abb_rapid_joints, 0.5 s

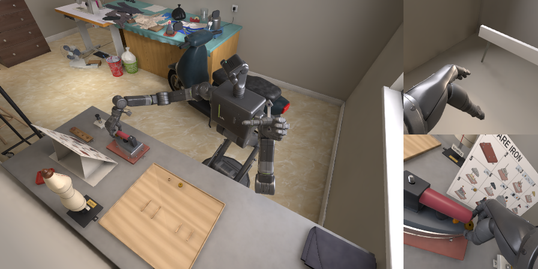R joints 54 54 -18 67 62 -76 -15, 577 -519 106, -2 1 -100, 99 11 -2, 16, tips 14 25 124, 17 67 125, 7 45 65, -10 42 59, -22 41 53. L joints 70 31 0 131 -3 -64 91, 412 309 663, 84 -32 44, 0 -81 -59, 96, tips 15 12 123, 21 -106 124, 4 -106 125, -13 -107 122, -28 -104 102. Torso joints 246. Base. Camera 871 462 1088, -51 -44 -74, -67 74 3
T_ROB_R: MoveAbsJ [53.9,53.9,-18.4,66.7,61.9,-76.1,-14.5], vmax, fine, tool0;
T_ROB_R: g_MoveTo 15.9;
T_ROB_R: Set_thumb [13.7,25.0,123.8];
T_ROB_R: Set_index [16.6,67.3,125.0];
T_ROB_R: Set_middle [6.6,44.6,65.2];
T_ROB_R: Set_ring [-9.9,42.1,59.0];
T_ROB_R: Set_little [-21.9,41.4,52.8];
T_ROB_L: MoveAbsJ [69.8,31.1,-0.3,131.4,-2.8,-64.0,90.5], vmax, fine, tool0;
T_ROB_L: g_MoveTo 96.0;
T_ROB_L: Set_thumb [15.0,12.0,123.1];
T_ROB_L: Set_index [21.1,-105.7,124.2];
T_ROB_L: Set_middle [4.0,-106.2,125.3];
T_ROB_L: Set_ring [-12.6,-106.9,121.5];
T_ROB_L: Set_little [-28.1,-104.4,102.2];
Set_torso [245.8];
Set_base [0.0,0.0,0.0];

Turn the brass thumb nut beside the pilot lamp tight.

T_ROB_R: MoveAbsJ [54.0,53.9,-18.3,66.7,61.9,-76.1,-14.6], vmax, fine, tool0;
T_ROB_R: g_MoveTo 0.0;
T_ROB_R: Set_thumb [6.0,41.5,123.0];
T_ROB_R: Set_index [25.8,51.4,122.2];
T_ROB_R: Set_middle [6.6,44.6,69.2];
T_ROB_R: Set_ring [-9.9,41.9,61.4];
T_ROB_R: Set_little [-21.4,40.8,55.5];
Set_base [0.0,0.2,0.0];
